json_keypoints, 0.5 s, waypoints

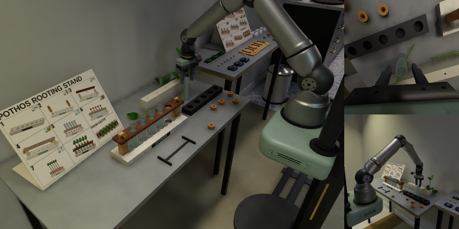R 614 -39 898, 0 0 -100, 27 96 0, 52. Camera -62 992 1523, 49 -66 -57, -80 -60 0
{"arm": {"points": [614.1, -39.2, 1017.9, 603.9, -73.4, 897.9, 623.5, -4.3, 898.0]}}

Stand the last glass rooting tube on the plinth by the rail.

{"arm": {"points": [613.8, -39.3, 1015.0, 609.2, -54.2, 895.0, 618.1, -23.7, 895.1]}}
